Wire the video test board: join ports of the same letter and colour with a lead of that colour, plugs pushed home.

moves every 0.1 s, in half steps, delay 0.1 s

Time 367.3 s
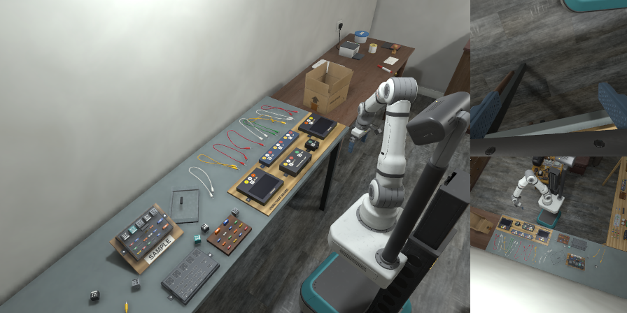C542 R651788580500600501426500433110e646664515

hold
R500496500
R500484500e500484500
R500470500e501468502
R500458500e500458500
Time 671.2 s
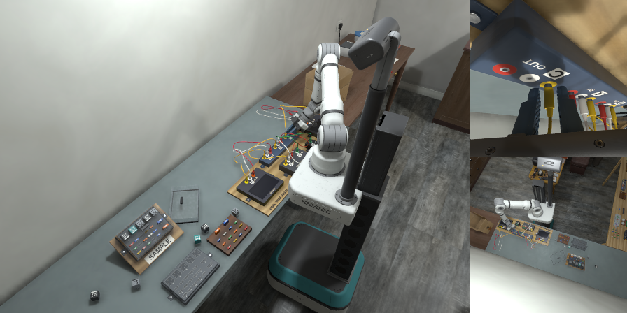C542 R564802624432571482524499403018e602671609

R514484503
R526470507
R536456510500502496500
R535442515500502489500
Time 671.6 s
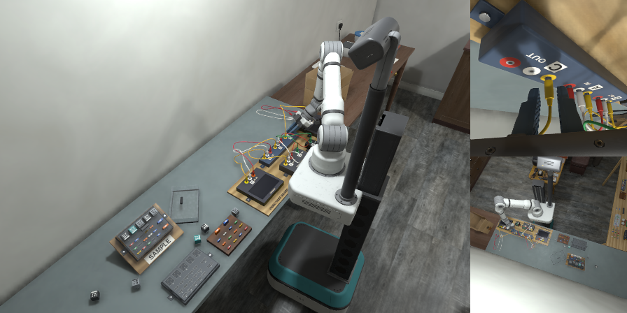C542 R569796626432572483524499403018e605666605

R530432517500504483500
R520422520499506475500
R513418523499508468508
R507424530500508466500
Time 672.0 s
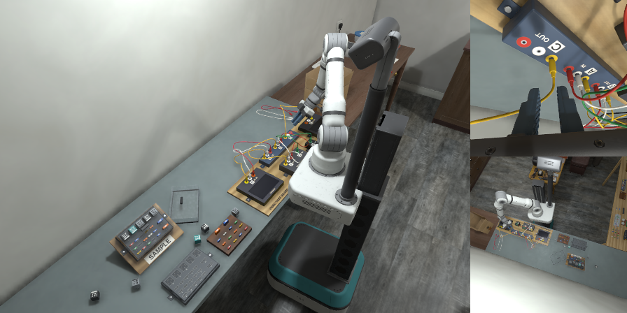C542 R574780630446583486519495402018e602651592

R502436540499508464500
R496456557497510465500
R490474570497510465500
R487486580499508464500
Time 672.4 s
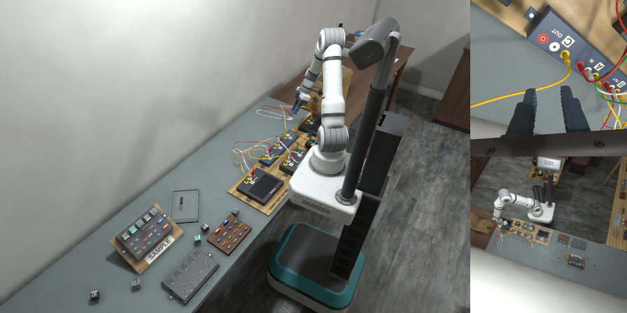C542 R574769641468594488510490401026e594645586

R487492584500508466500
R485496587500510466500
R485496587500510466500
R485500585500510466500
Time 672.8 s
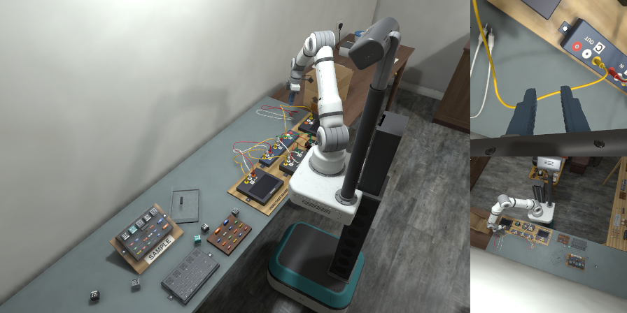C542 R571767660493599488501488401026e586653594

R486506582500510466500
R485516580499508464500
R484526578500508466500
R487534569502508465500
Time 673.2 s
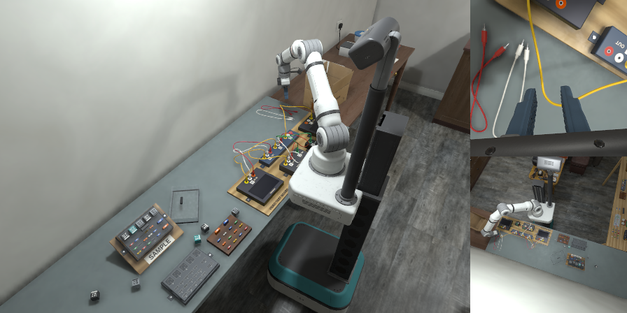C542 R567770677518598487491489401026e576669605

R491540557502508465500
R498550535500508466500
R506562511500508466500
R512568491501508468500
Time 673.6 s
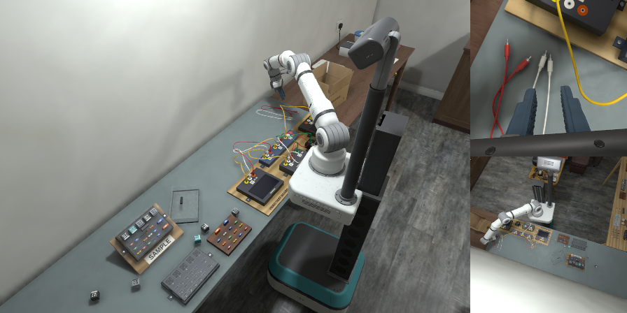C542 R567781685541590485482492402026e568690613

R513570482501508468500
R511568485500508470500
R505564492500506472500
R502558495500504477500
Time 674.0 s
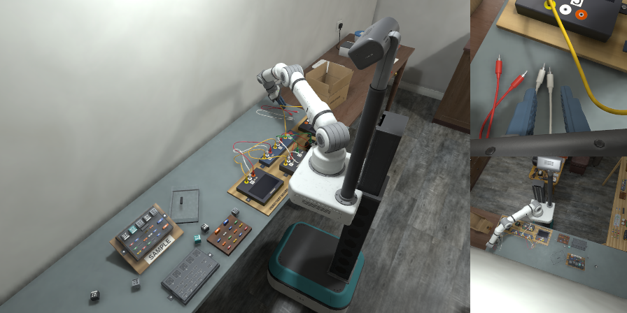C542 R569796683559578482475497403026e562706616

R500550496499504481500
R502536499501504485500
R502522499501502491500
R500510500500500496500
